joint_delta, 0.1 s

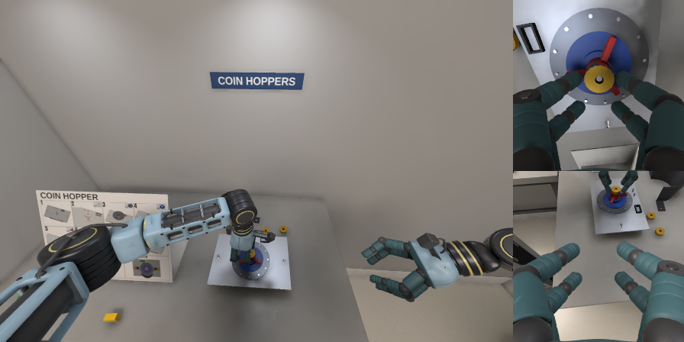R joints -46 41 52 130 112 -90 21, 286 -302 227, 20 76 -62, 97 -26 0, 38, tips 19 -27 131, 19 27 131, -19 27 131, -19 -27 131. L joints 67 16 -86 91 68 -88 56, 428 -4 96, 0 0 -100, -94 33 0, 34, tips 19 25 131, 19 -25 131, -19 -23 131, -19 23 131. Torso joints 811. Base. Camera 138 -11 663, 77 -8 -63, -11 -99 0

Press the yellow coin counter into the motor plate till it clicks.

Rt500500500i500500500m500501500r500500500 L500500500500500500500501t500499500i500500501m500499500r500502500 B500500500
